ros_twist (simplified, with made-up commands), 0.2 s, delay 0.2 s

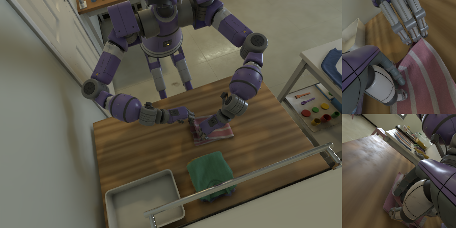R 483 -63 58, 5 30 -95, 0 95 30, 24, tips 15 27 125, 21 66 125, 4 66 126, -12 66 122. L 570 13 29, 0 0 -100, -3 100 0, 10, tips 15 -35 125, 21 -59 125, 4 -59 125, -13 -60 122. Base. Camera 900 -180 872, -50 6 -86, 32 94 -11

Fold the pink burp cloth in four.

right_twist: {linear: {x: 0.000, y: 0.000, z: 0.000}, angular: {x: 0.00, y: 0.00, z: 0.00}}
right_gripper: {position: 0.024}
right_thumb: {thumb_x: 0.000, thumb_y: 0.000, thumb_z: 0.000}
right_index: {index_x: 0.000, index_y: 0.000, index_z: 0.000}
right_middle: {middle_x: 0.000, middle_y: 0.000, middle_z: 0.000}
right_ring: {ring_x: 0.000, ring_y: 0.000, ring_z: 0.000}
left_twist: {linear: {x: 0.002, y: 0.000, z: -0.017}, angular: {x: 0.00, y: 0.00, z: 0.00}}
left_gripper: {position: 0.010}
left_thumb: {thumb_x: 0.000, thumb_y: 0.000, thumb_z: 0.000}
left_index: {index_x: 0.000, index_y: 0.000, index_z: 0.000}
left_middle: {middle_x: 0.000, middle_y: 0.000, middle_z: 0.000}
left_ring: {ring_x: 0.000, ring_y: 0.000, ring_z: 0.000}
cmd_vel: {linear: {x: 0.000, y: 0.000}, angular: {z: 0.00}}
